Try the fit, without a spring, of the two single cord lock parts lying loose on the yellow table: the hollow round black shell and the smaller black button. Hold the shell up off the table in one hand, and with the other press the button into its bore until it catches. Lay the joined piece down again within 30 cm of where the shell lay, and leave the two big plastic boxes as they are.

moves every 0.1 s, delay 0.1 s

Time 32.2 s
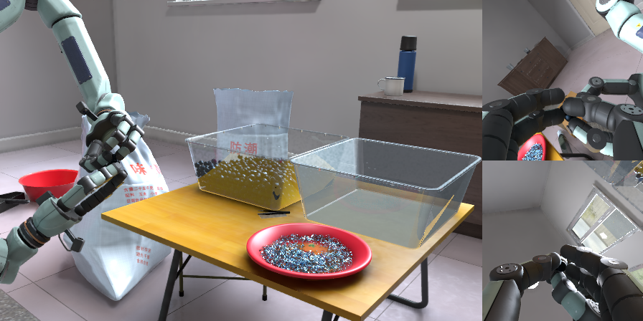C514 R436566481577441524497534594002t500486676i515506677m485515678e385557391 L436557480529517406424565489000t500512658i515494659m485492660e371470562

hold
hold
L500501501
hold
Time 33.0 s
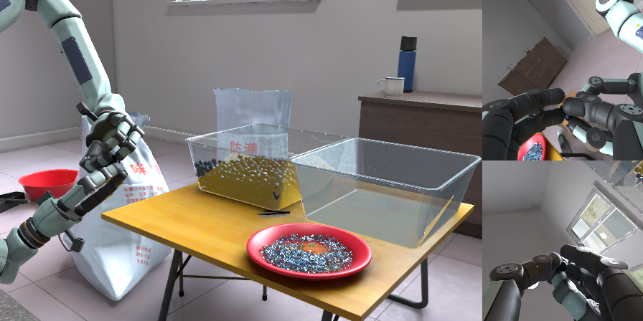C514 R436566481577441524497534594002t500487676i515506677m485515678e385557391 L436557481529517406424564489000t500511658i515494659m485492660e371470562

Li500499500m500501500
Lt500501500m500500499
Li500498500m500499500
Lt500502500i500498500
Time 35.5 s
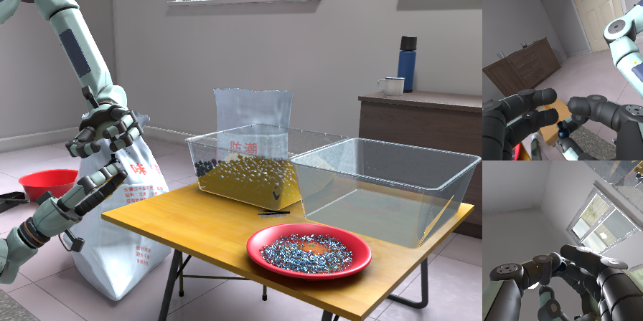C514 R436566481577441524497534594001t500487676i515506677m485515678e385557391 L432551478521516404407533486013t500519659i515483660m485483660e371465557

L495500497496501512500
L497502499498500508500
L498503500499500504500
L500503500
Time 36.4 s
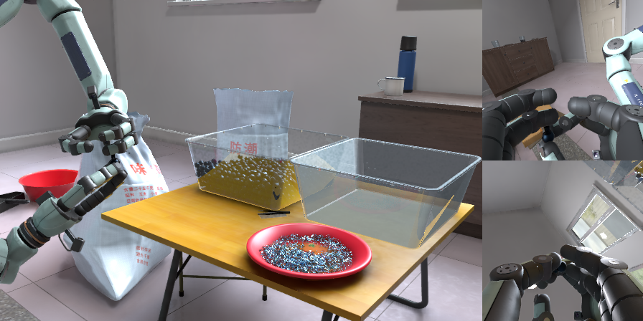C514 R436566481577441524497534594001t500487676i515506677m485515678e385557391 L430552477517515403403517485013t500519659i515483660m485483660e372466557

L500503501
L500503501
Rm500492498 L500503501
L500503501m500499500
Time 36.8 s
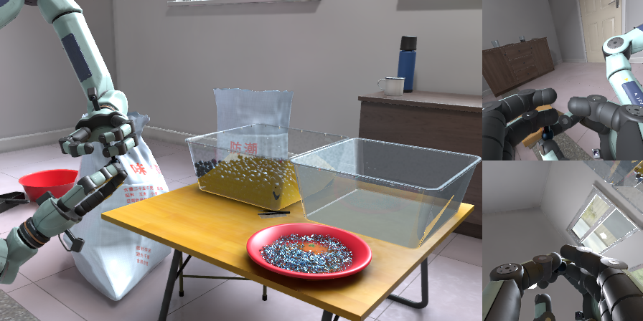C514 R436566481577441524497534594001t500487676i515506677m485515678e385557391 L430553477517515403403517485013t500519659i515483660m485483660e373467558

L500503500
L500502500
hold
Lm500501500
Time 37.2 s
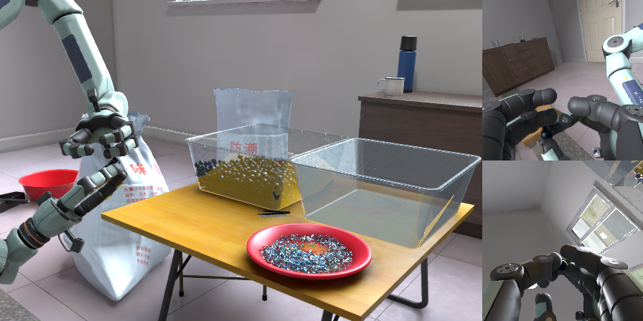C514 R436566481577441524497534594001t500487676i515506677m485515679e385557391 L430553477517515403403517485013t500519659i515483660m485482660e373467558

hold
hold
L499502500m500502499
hold
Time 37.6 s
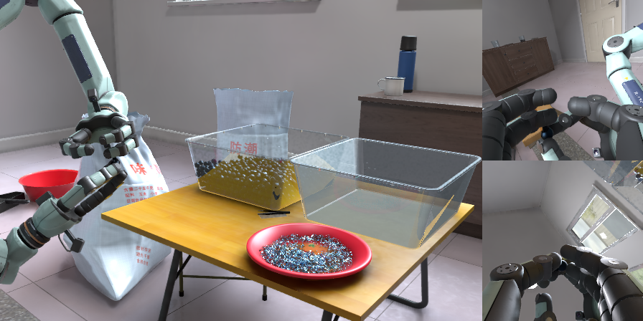C514 R436566481577441524497534594001t500487676i515506677m485515679e385557391 L430553477517515403403517485013t500519659i515483660m485482661e373467558

L498503500
Lm500502499
hold
hold
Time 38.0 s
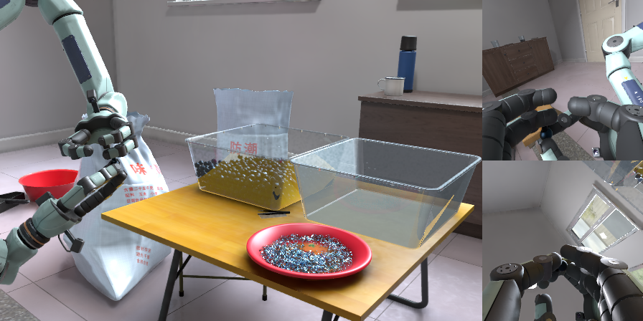C514 R436566481577441524497534594001t500487676i515506677m485516679e385557391 L430554477518515403403517485013t500519659i515483660m485482660e373468558

L500502500
Rt500502500m500491496 L500503500m500503499
L500504500
Rm500490496
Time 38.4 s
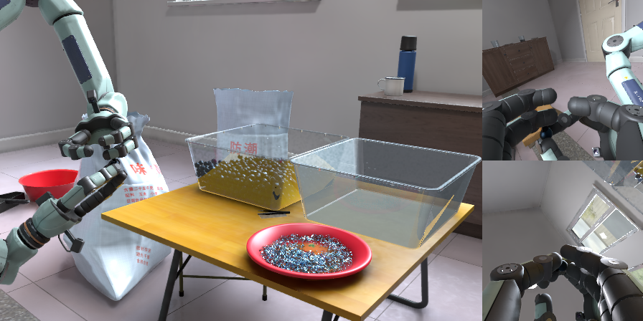C514 R436566481577441524497534594001t500487676i515506677m485516679e385557391 L430554477517515403403517485013t500519659i515483660m485483660e373468558

Rt500502499
hold
L500502500
hold
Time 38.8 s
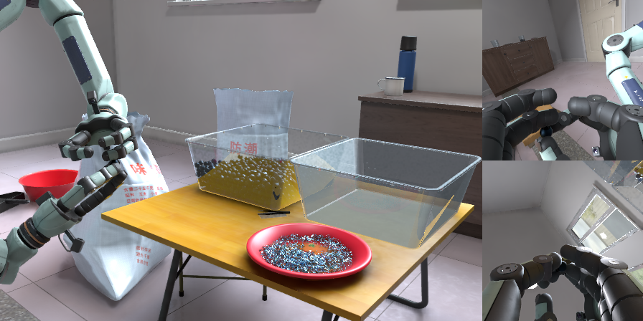C514 R436566481577441524497534594001t500487676i515506677m485516678e385557391 L430555477518515403403517485012t500519659i515483660m485484660e374468558

Lm500501500
L500503500
L500505501
L500506501m500500499
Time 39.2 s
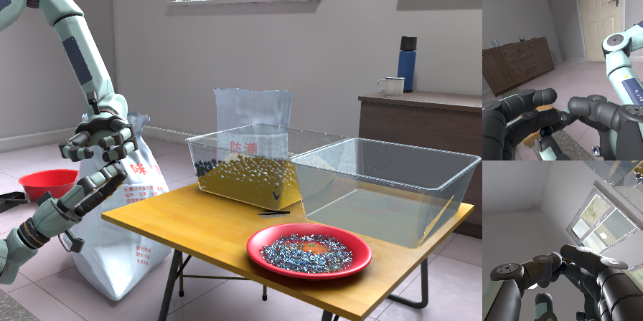C514 R436566481577441524497534594001t500487676i515506677m485515678e385557391 L430555477517515403403517485012t500519659i515483660m485484660e374468558

L500505501
hold
Lm500501500
Lm500500501
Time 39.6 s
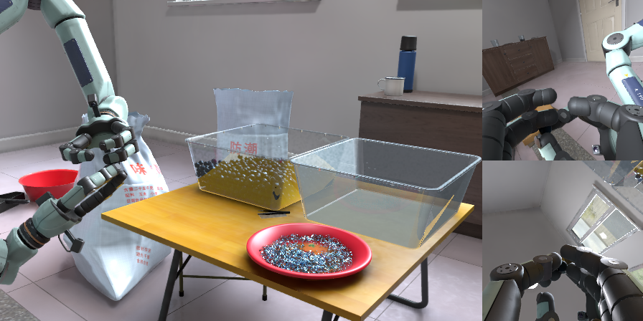C514 R436566481577441524497534594001t500487676i515506677m485516678e385557391 L430556477517515403403517485013t500519659i515483660m485483659e374469559

hold
L500502501
L500503501m500501500
L500504501
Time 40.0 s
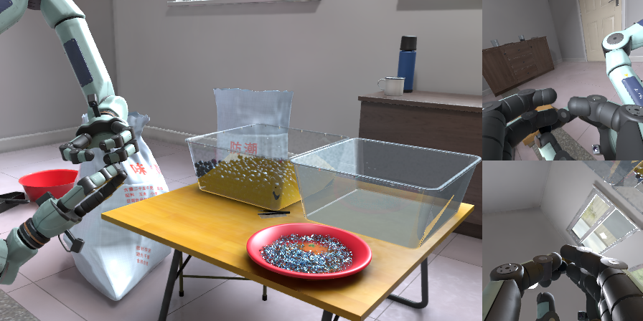C514 R436566481577441524497534594001t500487676i515506677m485516678e385557391 L430556477518515403403517485013t500519659i515483660m485483660e374469559

Ri500499499 L501505501
Rt500503499i500498499m500489496 L501505501
Rt500504499i500497499m500488495
Rt500505499i500497499m500486495
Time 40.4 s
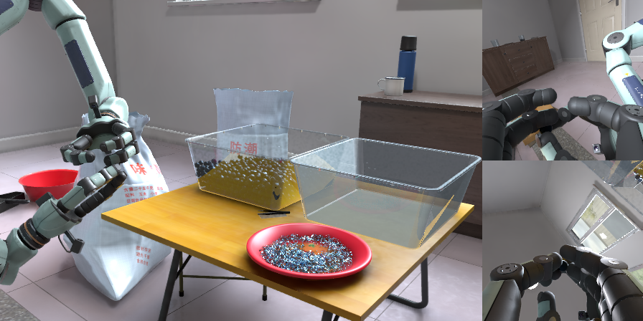C514 R436566481577441524497535594000t500488675i515504676m485517679e384557391 L430557477518515403403518485013t500519659i515483660m485483660e375470559

Rt500505498i500497499m500485494
Rt500506498i500497499m500484494
L499503500
L499499500
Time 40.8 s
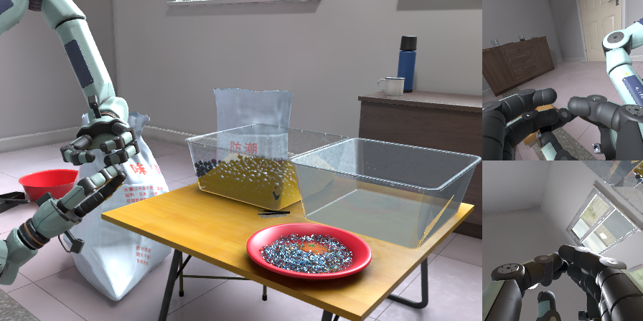C514 R436566481577441524497535594000t500489675i515503676m485517679e384557391 L430557477518515403403518485013t500518659i515483660m485483660e375470559

Rt500505498m500484493 L499495499
L498490498
Rt500502499i500501500m500487495 L498487497
Rt500501500i500503501m500491497 L498486497
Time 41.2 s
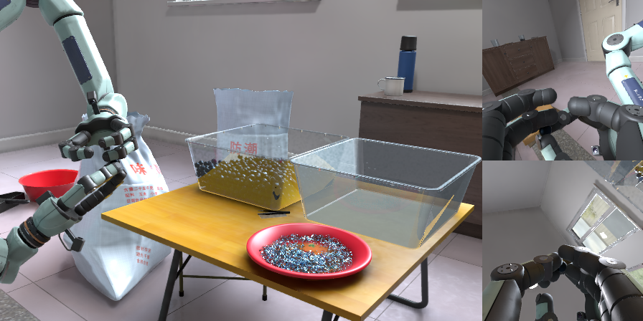C514 R436565481577441524497534594000t500488676i515502676m485515678e385557391 L430554477518515403403517485013t500519659i515483660m485483660e374468558

Rm500492498 L498488497
Rt500504499m500494498 L498493498m500499500
Rt500505498
hold
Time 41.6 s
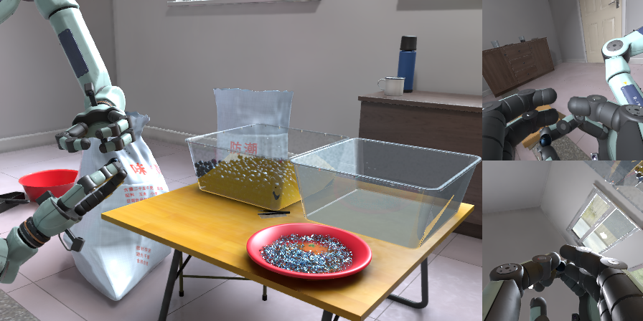C514 R436566481577441524497534594002t500485677i515505677m485514678e385557391 L429550476518515403403517485013t500519659i515483660m485483660e371464556

hold
L501501501501500498500
L502502501503501495500
L503503501505501492500
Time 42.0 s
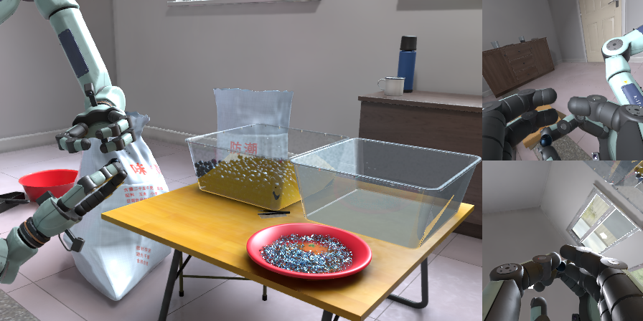C514 R436566481577441524497534594001t500486677i515505677m485514678e385557391 L429551476518516403403520486013t500519659i515483660m485483660e371464556

L503504501506501490500
L503506502507501489500
L503506502508501488500
L502506502507501489500
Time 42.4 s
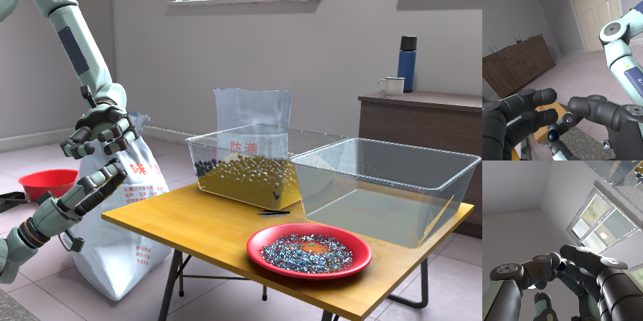C514 R436566481577441524497534594001t500486677i515505677m485514678e385557391 L431553477519522404407534489013t500519659i515483660m485483660e371464556

L502505502506501492500
L502506502504500495500
L501505501
L500504501
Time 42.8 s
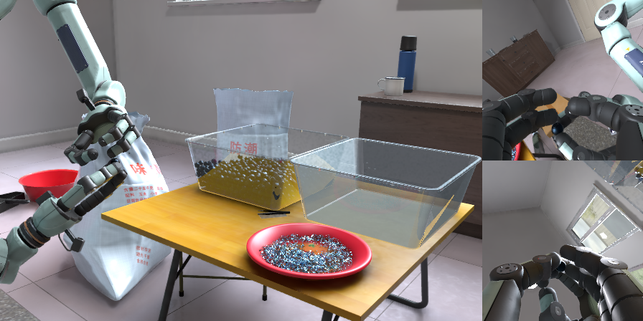C514 R436566481577441524497534594001t500486677i515505677m485514678e385557391 L431555477520526406411545493013t500519659i515483660m485483660e370463556

hold
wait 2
L500501500
L500502500
L500503500
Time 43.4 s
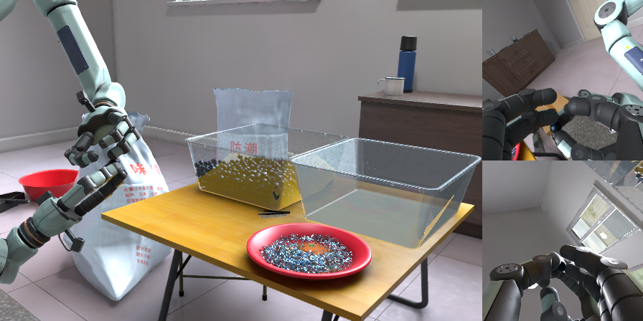C514 R436566481577441524497534594001t500486677i515505677m485514678e385557391 L431556478521526406411545493013t500519659i515483660m485483660e370463556

L501503500
L501503500
L500503500m500501500
L500503501
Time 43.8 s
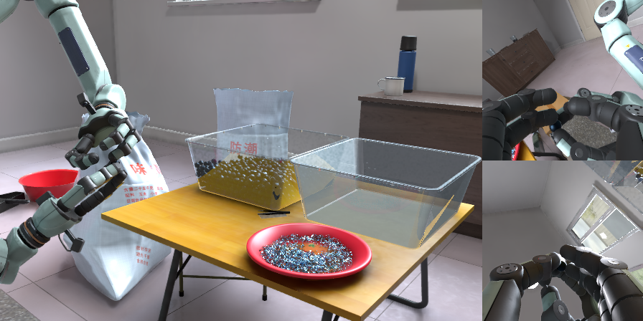C514 R436566481577441524497534594001t500486677i515505677m485515678e385557391 L432557478521526406411545493013t500519659i515483660m485482660e371464556

L500503501
hold
L500503500
Lm500502500
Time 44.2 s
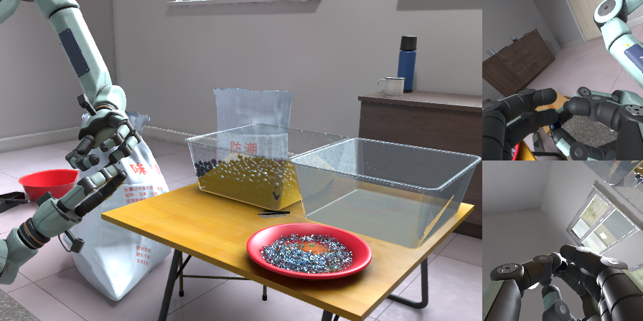C514 R436566481577441524497534594001t500487676i515505677m485516678e385557391 L432558478521526406411545493013t500518659i515483660m485482660e371465557

L500503501
hold
hold
Ri500499499m500489496 L500502500
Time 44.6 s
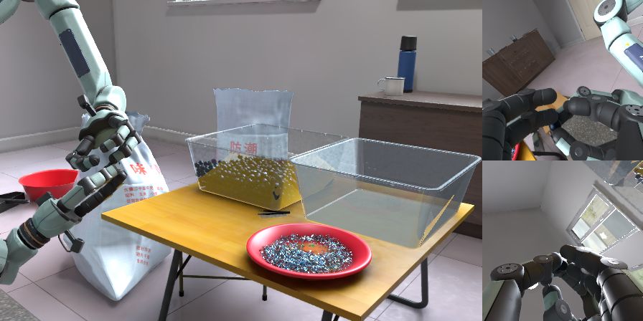C514 R436566481577441524497534594000t500488676i515505677m485516679e385557391 L432558478521526406411545493013t500518659i515483660m485482660e371465557

Rt500504499i500498499 Lm500503499
Rt500505498i500497499m500487495
Rt500506498i500497499m500486495 L500503500
Rt500507497i500497498m500485494 L500504500
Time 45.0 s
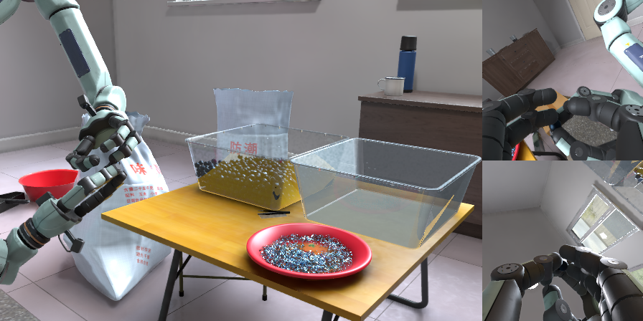C514 R436566481577441524497534594000t500488676i515504676m485516679e385557391 L432558478521526406411545493013t500518659i515483660m485483660e371465557

L499504500
L499504501
hold
hold
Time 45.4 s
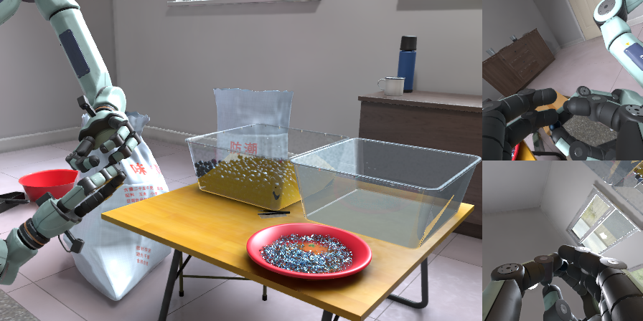C514 R436566481577441524497534594000t500489675i515503675m485517679e384557391 L432558478521526406411545493013t500518659i515483660m485483660e371465557

hold
L499499499m500503500
L499495498
L498490497
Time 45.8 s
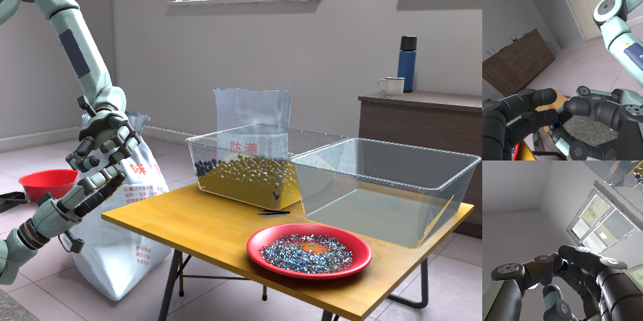C514 R436566481577441524497534594000t500489675i515503675m485516679e385557391 L432558478521527406411545493013t500518659i515483660m485483660e371464557

L498487497
L498485496m500500501
L498487497m500498500
L498492498m500498500
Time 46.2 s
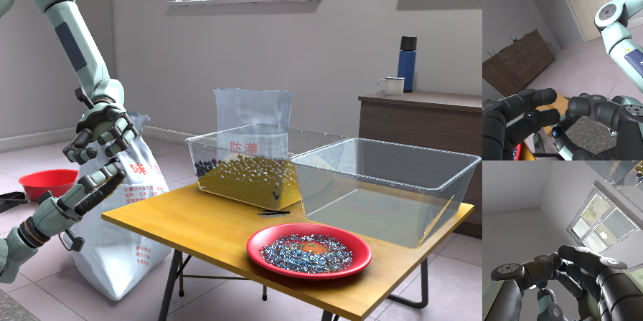C514 R436565481577441524497534594000t500488676i515503675m485515678e385557391 L431553477521527406411545493012t500518659i515483660m485485660e368460554

hold
hold
hold
L499493507
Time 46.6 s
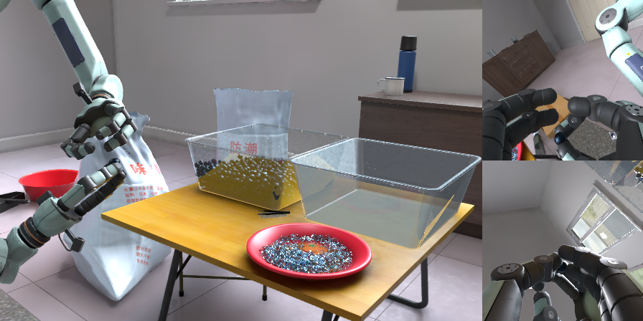C514 R436566481577441524497534594000t500488676i515503675m485515678e385557391 L430551476521526406411545493013t500518659i515483660m485483660e367460554

L497485515
L495476525
R500500500499500500500 L493471532500500501500
R500500502495500499500 L491473540500496504500
